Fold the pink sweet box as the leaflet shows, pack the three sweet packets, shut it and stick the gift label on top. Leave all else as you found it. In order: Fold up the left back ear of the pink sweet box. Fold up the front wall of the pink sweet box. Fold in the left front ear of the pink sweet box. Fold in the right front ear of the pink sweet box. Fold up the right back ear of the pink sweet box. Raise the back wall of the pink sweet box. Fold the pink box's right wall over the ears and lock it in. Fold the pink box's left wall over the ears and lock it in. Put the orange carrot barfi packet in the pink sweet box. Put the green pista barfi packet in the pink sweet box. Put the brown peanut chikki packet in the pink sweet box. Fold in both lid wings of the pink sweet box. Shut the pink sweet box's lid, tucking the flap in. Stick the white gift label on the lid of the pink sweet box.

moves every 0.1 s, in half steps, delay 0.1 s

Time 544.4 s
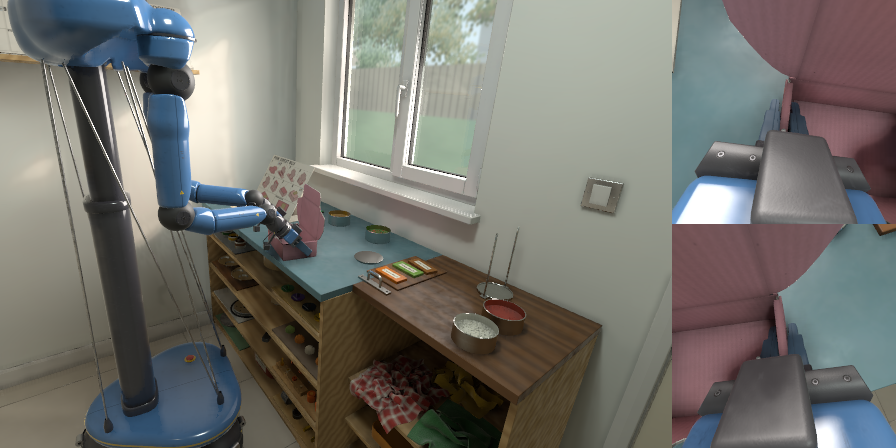C520 R478642571565572527544494410014e386585499 L457640620563570535542507409015e341585597

hold
L498524502503500504509
L498528502
L496530503
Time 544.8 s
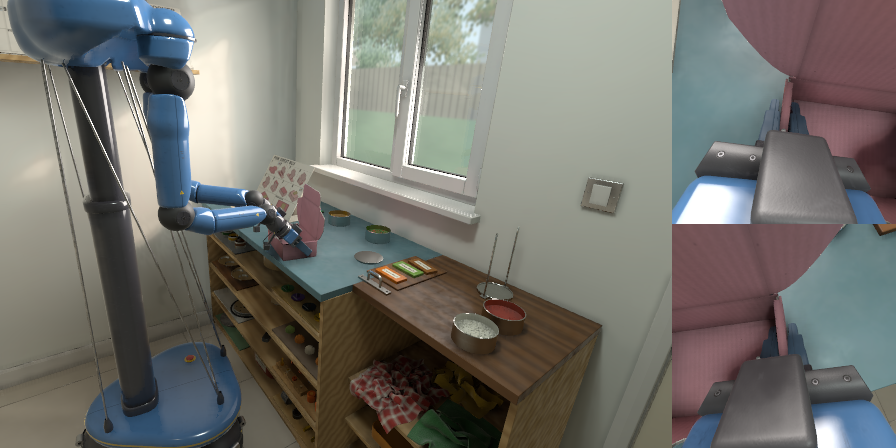C520 R478642571565571527544494410014e387585499 L457641620563569535542507409016e342585597

L496530503
L496530503501500506509
L498528502
L499526504
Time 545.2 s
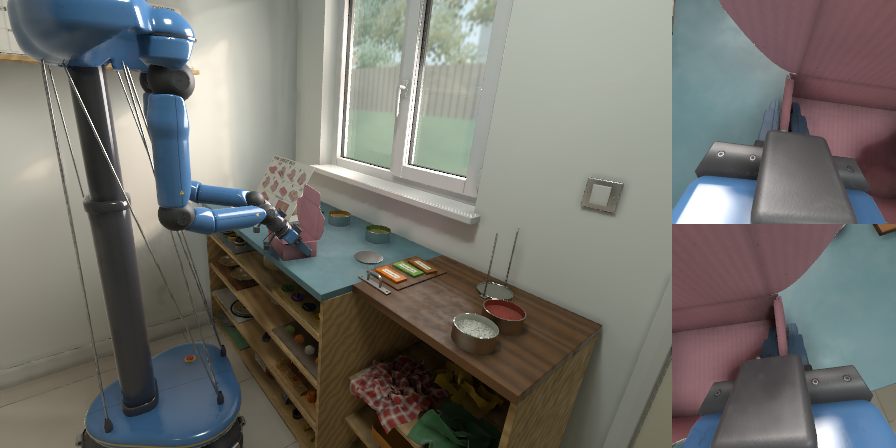C520 R478642571565571527544494410014e387585499 L456642620561572534542508409016e342585597

L501526504
hold
hold
R505510497497502495518 L501524504503500495516
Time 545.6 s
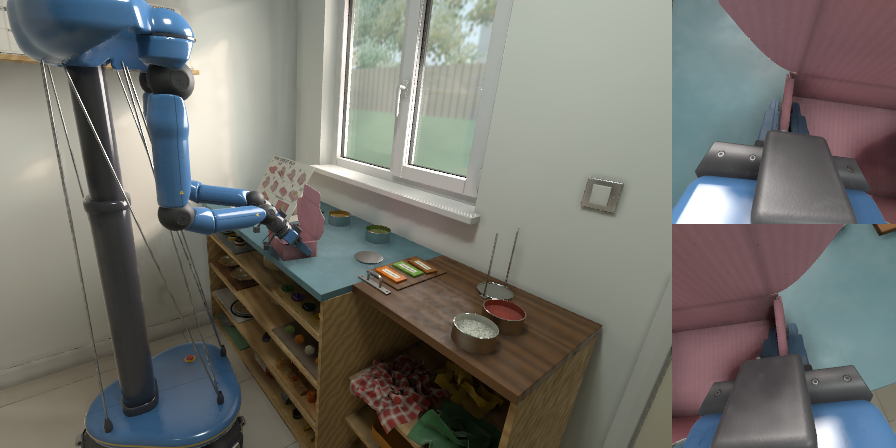C520 R478642571565571527544494410014e387585499 L456643620560572534541508409016e343585597

hold
L501524504505498497500
hold
L501524504
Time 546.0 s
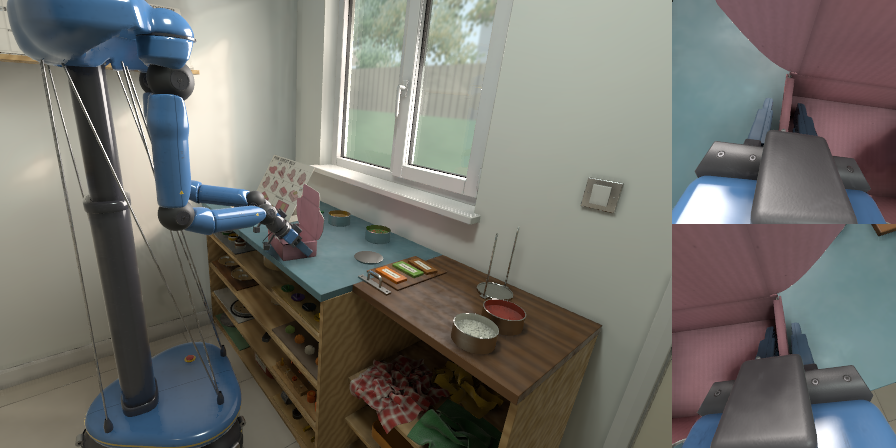C520 R478642571565571526543493410030e387585499 L456643620560572534541508409032e343585597

hold
R504508499 L501520504
R502496500 L499504504
R500478500500502498504 L499486504505498493504
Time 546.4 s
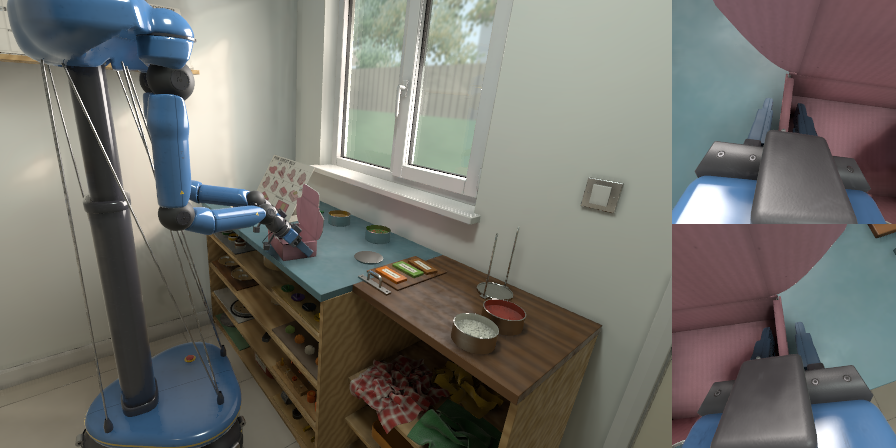C520 R478642571566571525543492410032e387585499 L456643620560573533541508409032e343585597

R498456500 L496462503
R492442500502502498507 L494438499503500495507
R484438493 L484432493
R482440491 L480434492
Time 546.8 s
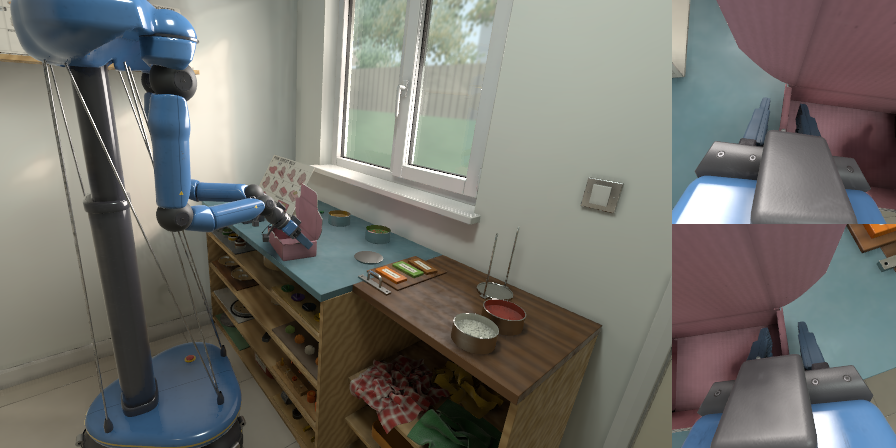C520 R477632570566571524542492410039e385585497 L455633620561571535541509409039e340585597

R484452493 L482446493
R491468496 L491462494
R498484498 L497482496
R500496500
